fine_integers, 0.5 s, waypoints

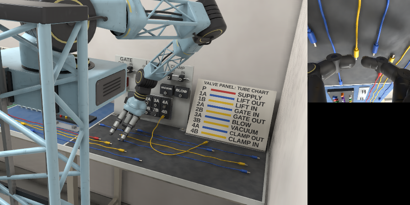R 701 123 897, -9 27 -96, -100 0 9, 9, tips 0 -18 157, 30 123 158, 0 14 158, -30 122 159. Camera -487 -442 1528, 88 33 -34, 37 -93 6
70083,12344,89678,-21036,21225,3810,941,0,-1843,15673,3034,12305,15840,0,1428,15789,-3034,12244,15897

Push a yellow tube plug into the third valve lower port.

70107,12341,85329,-21051,21238,3778,1476,0,-1995,15759,3034,12487,15704,0,1816,15970,-3034,12483,15713
